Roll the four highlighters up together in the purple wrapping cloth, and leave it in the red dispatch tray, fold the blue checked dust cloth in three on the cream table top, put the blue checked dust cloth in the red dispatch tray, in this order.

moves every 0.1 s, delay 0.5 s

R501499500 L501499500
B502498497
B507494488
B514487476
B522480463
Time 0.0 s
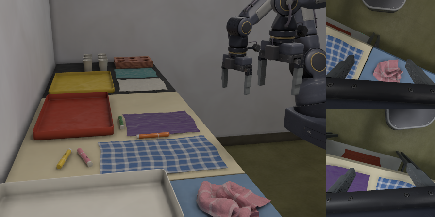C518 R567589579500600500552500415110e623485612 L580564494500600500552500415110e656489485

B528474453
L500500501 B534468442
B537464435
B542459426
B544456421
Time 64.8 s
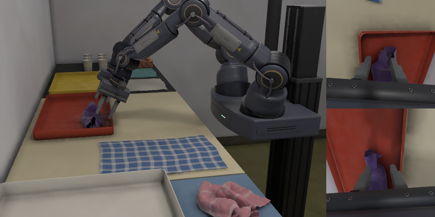C518 R437612631460591490588541525040e514508670 L447612580459591494410459489040e532509561

R568499490503493491500 L568500488499507491500
R567500490503493492500 L567500489499507491500
R567500490503493491500 L567500489500508490500
R567500490503493491500 L567500488500508490500
R565499491503493492500 L565500488500507491500
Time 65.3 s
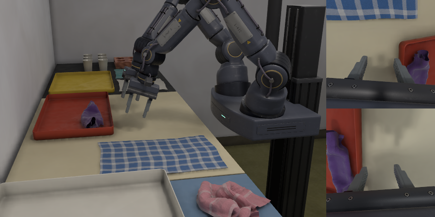C518 R471611627475596492589526538056e526497670 L481611575473596498404473502056e546496550

R560499492503494492500 L561500490500506492500
R545499494503496494500 L546500492500505493500
R530500495502497496500 L531500495499503495500
R514500498 L514500498
L505499499500501499500
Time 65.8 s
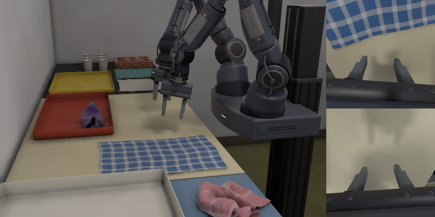C518 R505611622490599495586511550056e535492669 L515611569488599500402488515056e561489541

L501499500
hold
hold
hold
hold
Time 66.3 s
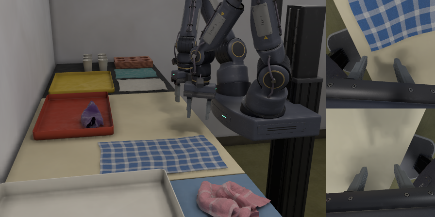C518 R522611620497600499583503555056e537490667 L532611566496600500402496521056e568487538

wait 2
B500503500
B500512500
B500526500
B499540500
B499552500
B499558500
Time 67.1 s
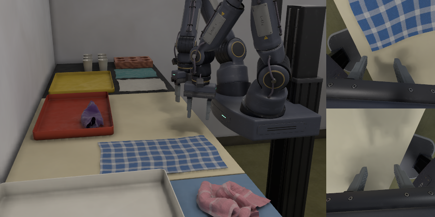C518 R522611620497600498583503555056e537490667 L532611566497600501402497522056e568487538

B499564499
B499564499
R501500501 B499563500
B499559500
B499550500
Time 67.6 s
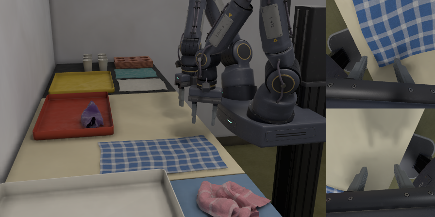C518 R527611599497600498583503555056e541490646 L537611545497600501402497522056e573487517

B500538500
B500526500
B500512500
hold
hold
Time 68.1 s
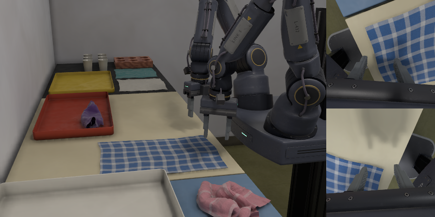C518 R534611569497600499583503555056e548490616 L544611514497600501402497522056e579487487

hold
hold
hold
hold
hold
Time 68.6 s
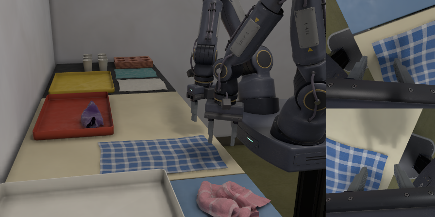C518 R535611563497600498583503555056e549490609 L545611509497600501403497522056e580487480

R501507499 L501507500
R501515498 L500515499
R502525497500501500500 L500525498500501500500
R502529496 L500529497
R502531496500501500500 L501531497
R502527497 L500527498
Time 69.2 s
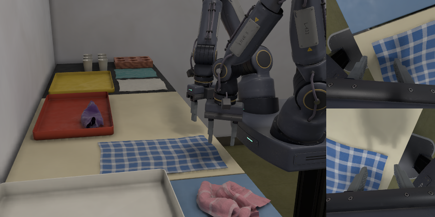C518 R535611563497600498583503555056e549491608 L545611508497600501402497522056e579488480

R502520499 L500520500500501500500
R501511500 L500511500
hold
R500501500500500500460 L500501500500500500460
R495501497500500500460 L495502502500499500460
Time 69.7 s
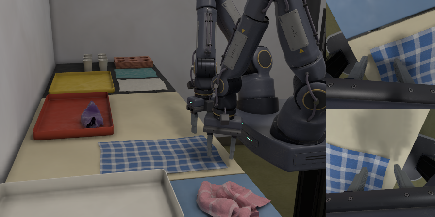C518 R535625561498600499584503554056e538497594 L545625507497600501403497523056e564494488

R490501494500500501460 L489501503500499501460
R485501491499500501460 L483501505
R485501492499500501460 L483501504501500501490
R490501494500500501490 L489501502500500501490
R497501498500500501490 L497501500500500500490
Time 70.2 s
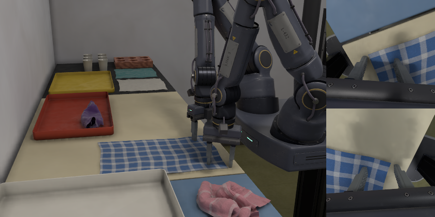C518 R535629560498600499584502554056e536498591 L545629507498600501403498524056e560496490

R501500500500500500492 L501501500500500500490
R501500500500500500491 L501500500500500500490
R501498500500500500490 L502498500500500500490
R501495500500500500490 L502495500500500500494
R501490501500500500492 L501490500500500500490
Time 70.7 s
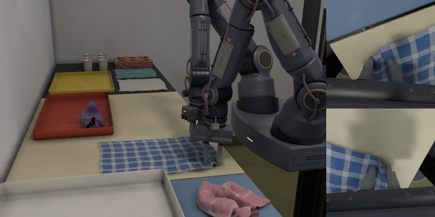C518 R530629557497600499584503554016e534500591 L538629509497600500403497523036e559497489

R501487501500500500479 L501487500500500500474
R502490500 L501491500
hold
hold
hold
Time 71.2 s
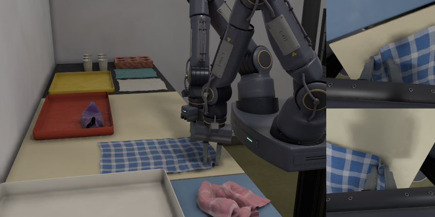C518 R530628557498600499584503554022e535499593 L538628509497600501403497523024e561496487

hold
hold
hold
hold
L500500501
